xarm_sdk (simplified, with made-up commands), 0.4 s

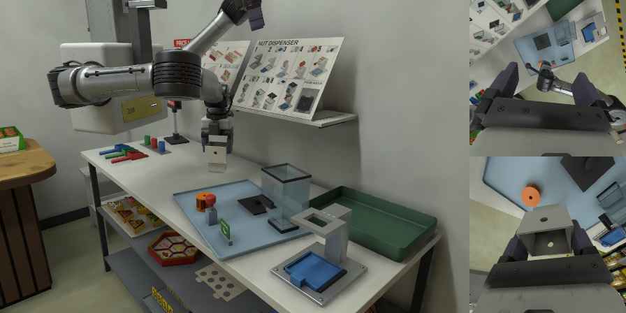R 352 31 237, 0 0 -100, 98 18 0, 70. L 462 91 618, 24 9 -97, 34 -94 0, 94. Base. Camera 799 -892 545, -37 88 -31, 92 38 -1
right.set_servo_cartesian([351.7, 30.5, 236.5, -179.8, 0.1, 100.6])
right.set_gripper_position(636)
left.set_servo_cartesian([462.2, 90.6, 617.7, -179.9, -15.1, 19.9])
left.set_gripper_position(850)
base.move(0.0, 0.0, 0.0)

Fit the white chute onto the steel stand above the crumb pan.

right.set_servo_cartesian([433.2, -23.0, 273.1, -179.6, -0.1, 91.4])
right.set_gripper_position(554)
left.set_servo_cartesian([462.2, 90.6, 617.8, -179.8, -15.1, 19.9])
base.move(0.0, 0.1, 0.0)
